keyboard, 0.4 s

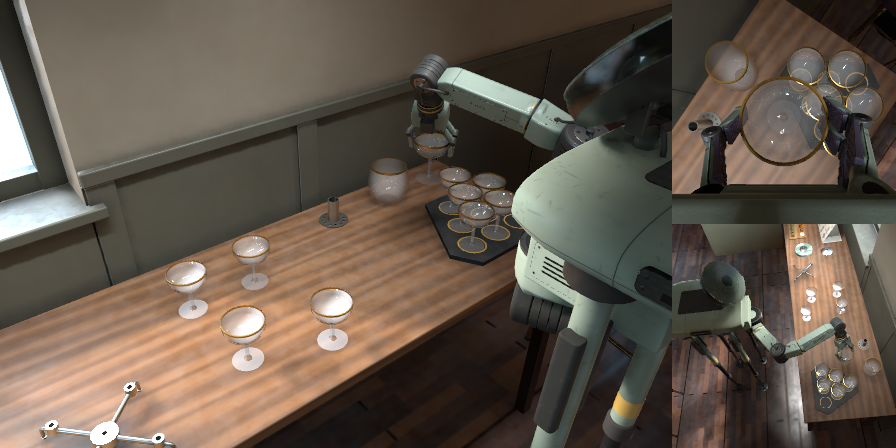R 239 637 1345, 15 90 42, 94 0 -34, 90. Base. Camera 900, -1 55 84, 100 1 0

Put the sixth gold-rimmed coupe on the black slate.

> d91 r1 w11 e17 x10
